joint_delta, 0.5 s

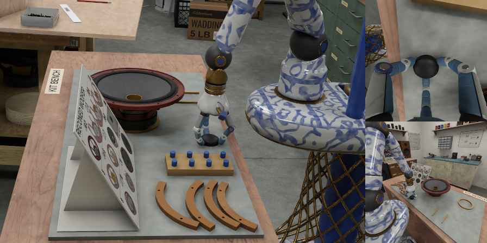R joints -40 28 -18 134 25 20 22, 358 128 27, 0 0 -100, 92 -38 0, 51, tips 0 -34 146, 29 17 146, -28 16 146. Torso joints 579. Base. Camera 660 1609 796, -13 -89 -43, -99 11 7

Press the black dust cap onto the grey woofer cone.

R453437439492442572545483t500522492i473485488m526484487 B500500500
